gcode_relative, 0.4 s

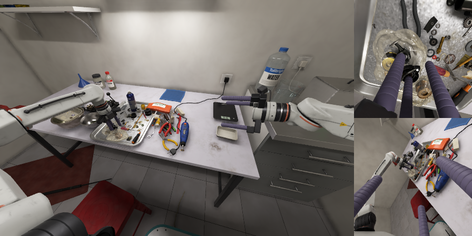R 562 -86 1027, 25 94 -25, 95 -29 -13, 116. L 569 531 779, 7 -5 -100, 62 -78 8, 46. Camera 136 20 1314, 74 17 -65, 23 -97 0

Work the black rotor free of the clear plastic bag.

T2 G91 G1 X-1.1 Y0.0 Z-0.7 A0.0 B-0.1 C-0.3 S45.9
